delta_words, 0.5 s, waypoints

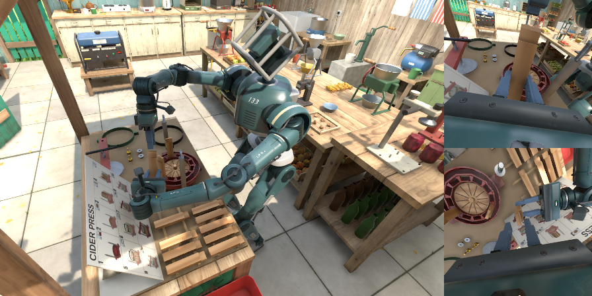R -238 543 665, 3 96 -27, 9 -28 -96, 27. L -236 656 625, -8 27 96, 100 3 8, 29. Base. Camera 846, 3 64 77, 100 -5 0

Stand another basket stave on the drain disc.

R right 1 down 34 near 10 tipaway 0 L right 0 close 9 B500500500
